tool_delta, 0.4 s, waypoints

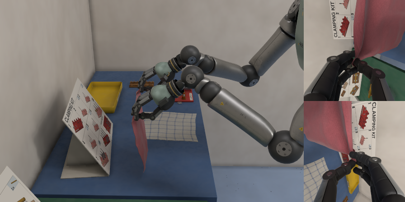R -46 557 1291, -80 60 5, -59 -80 3, 0, tips 0 -6 143, 23 -2 144, 0 9 149, -23 2 144. L -60 559 1061, -80 60 6, 60 80 -5, 0, tips 0 7 145, 23 0 145, 0 -9 149, -23 5 143. Base. Camera 1699, -1 43 90, 100 2 0

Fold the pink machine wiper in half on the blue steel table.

R502507558521502501500t500507497i500500500m500487495r500501500 L502491556479502500500t500487494i500503499m500514494r500500500 B500500500
